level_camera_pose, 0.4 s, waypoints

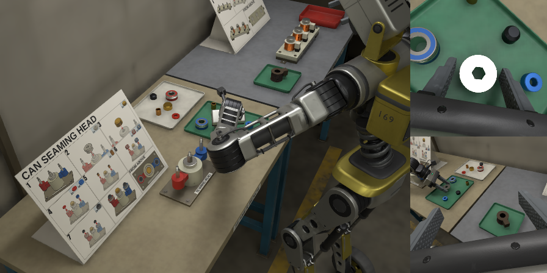R 478 681 1502, -93 34 -12, -16 -9 98, 110. L 65 975 1226, -4 78 63, 100 -1 8, 63. Base. Camera 1004, -1 65 76, 100 1 0
R620670625407534488484491598110 L516744556496578563600499508063 B500500500

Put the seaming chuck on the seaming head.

L516744557495578563600499508023
